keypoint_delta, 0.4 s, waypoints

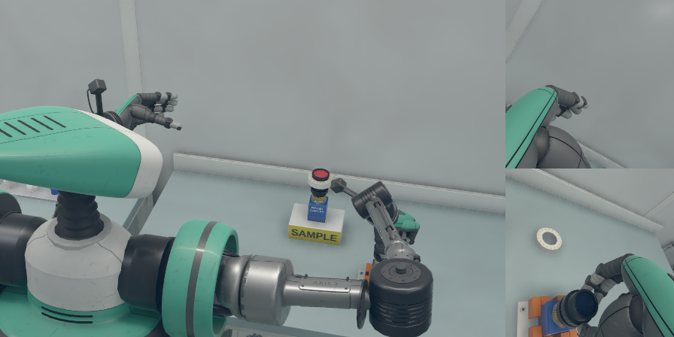R 310 1011 1162, 2 100 0, 72 -1 69, 27, tips 9 25 123, 24 71 126, 6 64 123, -10 40 58, -21 40 52. L -159 751 1299, 96 20 17, 17 1 -98, 96, tips 15 12 123, 21 -106 124, 4 -106 125, -13 -107 122, -28 -104 102. Base. Camera 1126, 1 57 82, 100 -1 0

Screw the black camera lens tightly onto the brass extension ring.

R494501504493500522506500481t510503500i499495499m500504501r499503498l501500500 L499501502500499500500500500 B500500501
